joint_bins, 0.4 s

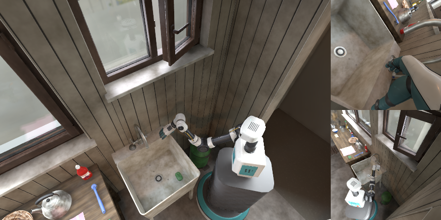R joints 55 -10 97 4 -111 -43, 604 -148 1030, 20 -24 -95, 70 71 -3, 96, tips 15 -9 124, 21 102 125, 4 103 125, -12 103 122, -28 102 104. Torso joints 289. Camera 366 649 2372, 18 -61 -77, -98 -21 -6

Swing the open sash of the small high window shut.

150 141 159 116 120 148 255 128 128 128 128 128 128 128 128 128 128 128 128 128 128 128 128
